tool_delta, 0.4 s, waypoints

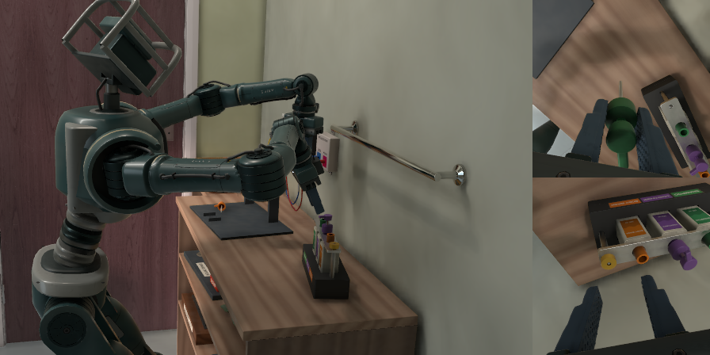R 144 443 1521, 39 90 19, -20 -12 97, 40. L 121 394 1851, 0 100 4, 78 2 -62, 28. Base. Camera 689, 1 24 97, 100 -5 0

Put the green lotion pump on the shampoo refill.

R500500500500500500500 L452588505499498448495 B500500500
